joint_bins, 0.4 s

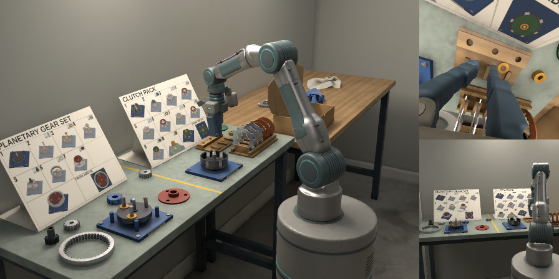R joints 23 27 90 0 65 158, 553 -221 56, -3 1 -100, -1 -100 -1, 21. Torso joints 19. Base. Camera -450 1593 838, 46 -81 -36, -87 -49 -2

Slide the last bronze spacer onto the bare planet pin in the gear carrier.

128 130 129 128 125 128 35 128 128 128 128
